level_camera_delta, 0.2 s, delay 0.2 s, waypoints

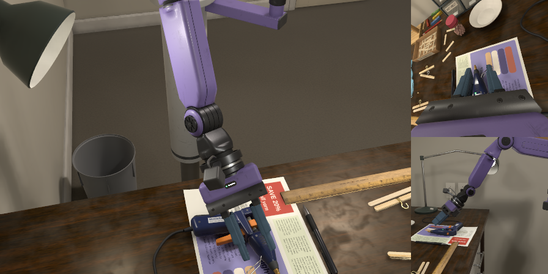R 78 554 367, 38 68 -62, -92 31 -23, 32. Camera 1358, 0 66 75, 100 0 0

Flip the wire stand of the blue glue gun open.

R482428539501500499562
